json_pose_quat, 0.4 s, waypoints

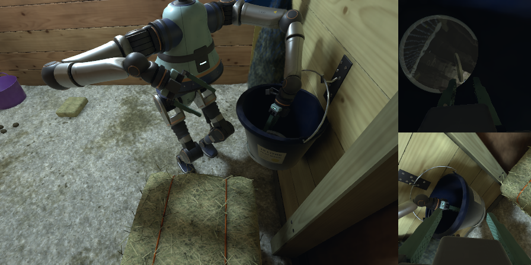R 397 -202 1005, 55 59 -59, 0 -71 -70, 80. L 480 98 722, -7 -26 -96, -5 -96 27, 29. Camera 783 -495 1396, -56 37 -74, 62 78 -8
{"right": {"position": [0.397, -0.202, 1.005], "rotation": [0.365, -0.886, 0.110, -0.264], "gripper": 0.080}, "left": {"position": [0.480, 0.098, 0.722], "rotation": [0.134, 0.990, -0.029, -0.032], "gripper": 0.029}}

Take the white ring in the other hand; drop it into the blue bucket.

{"right": {"position": [0.397, -0.201, 1.004], "rotation": [0.364, -0.886, 0.112, -0.264]}, "left": {"position": [0.481, 0.104, 0.769], "rotation": [0.135, 0.990, -0.029, -0.032], "gripper": 0.049}}
